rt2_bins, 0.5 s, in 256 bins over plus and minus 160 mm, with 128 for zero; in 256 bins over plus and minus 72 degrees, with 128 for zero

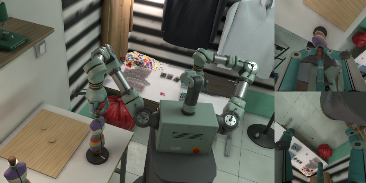R 380 -94 170, 0 0 -100, 0 100 0, 142, tips 0 -82 147, 71 41 147, -71 41 147. L -47 439 314, 0 -1 -100, 75 66 0, 24, tips 0 19 146, 17 -10 145, -18 -10 146. Base. Camera -988 294 1191, 79 -3 -62, 3 -100 8

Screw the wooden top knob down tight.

0 128 128 128 128 128 128 0 128 128 128 128 128 128 128 128 128 128 128 128 129 128 26 239 128 126 128 126 129 127 130 128 127 128 128 128
